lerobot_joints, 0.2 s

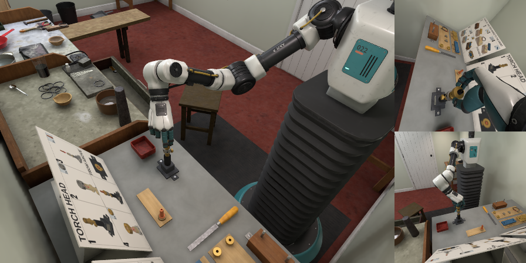R joints 41 22 74 53 -98 -57, 562 -304 179, 0 0 -100, 48 87 0, 27, tips 15 26 124, 24 68 125, 6 68 125, -10 42 56, -22 42 51. Torso joints 435. Base. Camera 888 204 828, -47 -52 -71, -78 63 6
{"j1.pos": 41.0, "j2.pos": 22.3, "j3.pos": 74.0, "j4.pos": 52.9, "j5.pos": -98.4, "j6.pos": -57.1, "grip.pos": 28, "thumb_x.pos": 15.4, "thumb_y.pos": 25.8, "thumb_z.pos": 124.2, "index_x.pos": 23.7, "index_y.pos": 67.9, "index_z.pos": 125.2, "middle_x.pos": 6.3, "middle_y.pos": 68.0, "middle_z.pos": 125.4, "ring_x.pos": -10.1, "ring_y.pos": 42.3, "ring_z.pos": 56.1, "little_x.pos": -21.8, "little_y.pos": 41.6, "little_z.pos": 51.3, "t1.pos": 435.0, "forward.pos": 0.0, "left.pos": 0.0, "turn_left.pos": 0.0}

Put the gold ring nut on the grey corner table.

{"j1.pos": 42.2, "j2.pos": 22.7, "j3.pos": 76.2, "j4.pos": 53.4, "j5.pos": -100.6, "j6.pos": -55.0, "grip.pos": 13, "thumb_x.pos": 15.3, "thumb_y.pos": 39.4, "thumb_z.pos": 120.4, "index_x.pos": 22.8, "index_y.pos": 62.6, "index_z.pos": 123.9, "middle_x.pos": 6.1, "middle_y.pos": 60.2, "middle_z.pos": 122.4, "ring_x.pos": -10.2, "ring_y.pos": 42.6, "ring_z.pos": 55.7, "little_x.pos": -21.1, "little_y.pos": 40.7, "little_z.pos": 52.2, "t1.pos": 435.0, "forward.pos": 0.0, "left.pos": 0.1, "turn_left.pos": 0.0}
